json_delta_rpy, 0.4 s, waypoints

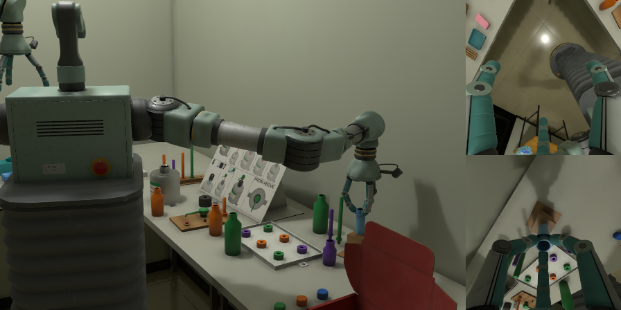R 22 -775 150, 0 0 -100, -50 87 0, 23, tips 0 -19 147, 17 10 147, -18 10 147. L 406 199 473, 0 0 -100, 0 -100 0, 142, tips 0 82 147, 71 -41 147, -71 -41 147. Base. Camera -1294 -147 687, 95 -18 -26, -19 -98 1

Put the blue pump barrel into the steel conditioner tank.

{"right": {"position": {"x": 3.1, "y": 4.5, "z": 73.7}, "rotation": {"roll": 0.1, "pitch": -0.1, "yaw": 0.4}, "grip": 0.05, "thumb": {"thumb_x": 0.0, "thumb_y": 13.0, "thumb_z": -7.0}, "index": {"index_x": -17.0, "index_y": -10.0, "index_z": -10.0}, "middle": {"middle_x": 17.0, "middle_y": -10.0, "middle_z": -10.0}}, "left": {"position": {"x": -0.1, "y": 0.0, "z": 0.1}, "rotation": {"roll": -0.1, "pitch": -0.1, "yaw": 0.0}}}
